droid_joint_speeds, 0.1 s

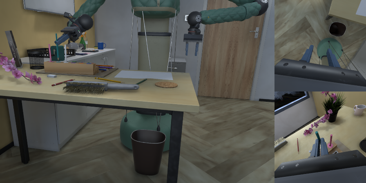R joints 9 43 -30 111 -14 -70 73, 746 -405 904, 76 -40 -51, -47 -88 0, 5. L joints 8 64 -53 134 41 -82 63, 383 291 842, 0 0 -100, 0 -100 0, 46. Torso joints 858. Base. Camera 1739 190 958, -95 -17 -27, -18 98 2

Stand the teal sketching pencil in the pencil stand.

[-0.04, -0.02, -0.03, -0.09, -0.10, 0.11, 0.11, 1.00, 0.00, 0.00, 0.00, 0.00, 0.00, 0.00, 0.00, 0.59, -0.001, 0.000, 0.000, 0.00]
